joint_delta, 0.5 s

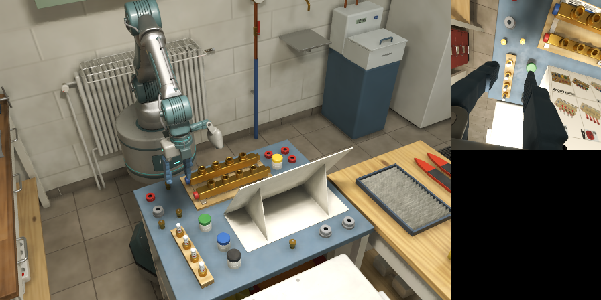R joints 5 23 97 0 60 -4, 569 -49 1105, 0 0 -100, 3 100 0, 49. Torso joints 226. Base. Camera 1512 -313 1973, -72 31 -63, 43 90 -5

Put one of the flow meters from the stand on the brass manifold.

R538625465500411531485 B500500500
